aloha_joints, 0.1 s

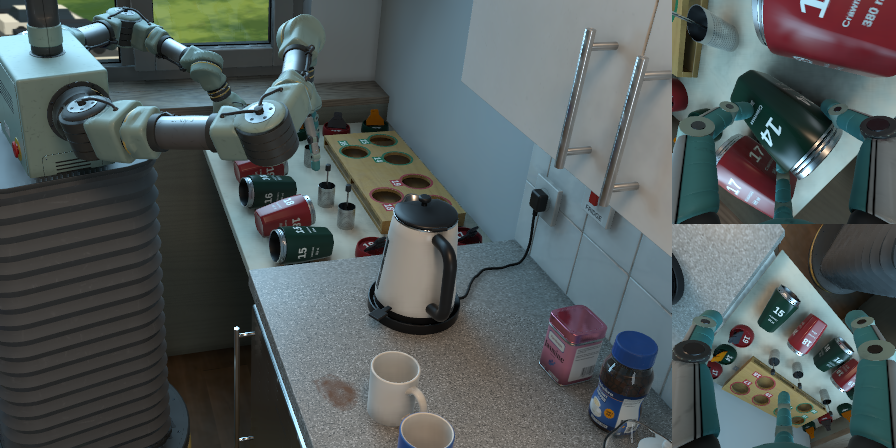R joints 106 55 -82 108 -125 136 95, 439 -300 1124, 0 0 -100, 0 100 0, 142, tips 0 -82 147, 71 41 147, -71 41 147. L joints 85 46 -98 110 -139 74 -88, 560 187 911, 42 -14 -90, -71 -67 -22, 87, tips 0 54 147, 41 -24 146, -45 -28 147. Torso joints 381. Base. Camera -304 -1594 1827, 48 72 -51, 85 -52 6
[1.482, 0.794, -1.714, 1.916, -2.431, 1.293, -1.533, 0.61, 0.000, 0.054, 0.147, 0.041, -0.024, 0.146, -0.045, -0.028, 0.147, 1.855, 0.968, -1.438, 1.885, -2.184, 2.370, 1.651, 1.00, 0.000, -0.082, 0.147, 0.071, 0.041, 0.147, -0.071, 0.041, 0.147, 0.381, 0.000, 0.000, 0.000]

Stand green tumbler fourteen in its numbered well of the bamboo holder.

[1.490, 0.795, -1.713, 1.917, -2.421, 1.301, -1.541, 0.50, 0.000, 0.043, 0.146, 0.028, -0.017, 0.144, -0.030, -0.016, 0.145, 1.855, 0.968, -1.438, 1.886, -2.184, 2.370, 1.651, 1.00, 0.000, -0.082, 0.147, 0.071, 0.041, 0.147, -0.071, 0.041, 0.147, 0.381, 0.000, 0.000, 0.000]
